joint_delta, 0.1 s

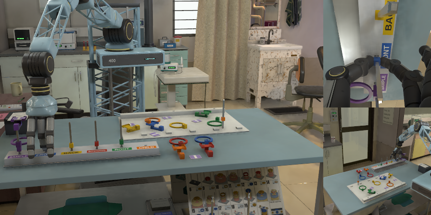R joints 33 62 11 67 -10 48 -15, 832 -397 63, 7 -1 -100, 99 -12 7, 7, tips 0 -17 175, 30 94 176, 0 14 176, -30 94 176. Torso joints 604. Base. Camera 2092 -330 524, -93 26 -27, 27 96 -1

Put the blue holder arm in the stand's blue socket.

R500501500500500499500493t500520491i500501500m500469483r500500500 B500500500
